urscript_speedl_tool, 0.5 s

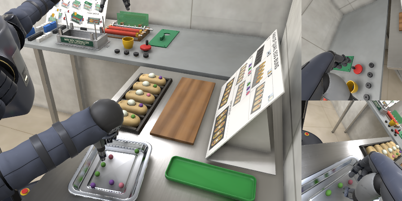R -139 544 555, 0 100 1, -29 0 96, 11, tips 15 29 124, 15 66 126, 7 43 74, -10 40 66, -21 39 60. L -160 350 1229, 0 100 0, -96 0 -30, 96, tips 15 12 123, 21 -106 124, 4 -106 125, -13 -107 122, -28 -104 102. Camera 605, 0 56 83, 100 1 0

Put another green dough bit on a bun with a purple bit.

speedl(in_tool([0.001, -0.002, 0.081, 0.02, 0.00, 0.00]), a=5) # right
rq_move(227) # right
set_thumb([0.000, 0.000, 0.000]) # right
set_index([0.000, 0.000, 0.000]) # right
set_middle([0.000, 0.000, 0.000]) # right
set_ring([0.000, 0.000, 0.000]) # right
set_little([0.000, 0.000, 0.000]) # right
speedl(in_tool([0.000, 0.000, 0.000, 0.00, 0.00, 0.00]), a=5) # left
rq_move(0) # left
set_thumb([0.000, 0.000, 0.000]) # left
set_index([0.000, 0.000, 0.000]) # left
set_middle([0.000, 0.000, 0.000]) # left
set_ring([0.000, 0.000, 0.000]) # left
set_little([0.000, 0.000, 0.000]) # left
